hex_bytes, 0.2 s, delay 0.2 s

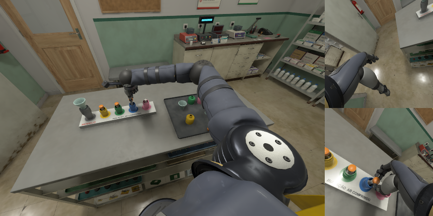R -195 454 545, 0 100 0, -26 0 97, 19, tips 16 28 125, 24 63 126, 7 61 126, -10 41 61, -21 40 56. L -578 285 -183, 0 100 0, 65 0 -76, 96, tips 15 12 123, 21 -106 124, 4 -106 125, -13 -107 122, -28 -104 102. Base. Head -41 45. Camera 580, 0 70 71, 100 0 0

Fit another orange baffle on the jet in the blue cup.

800800800800800800F56800800800800800800800800800800800800800800800800800800800800800000800800800800800800800800800800800800800800800800800800800800
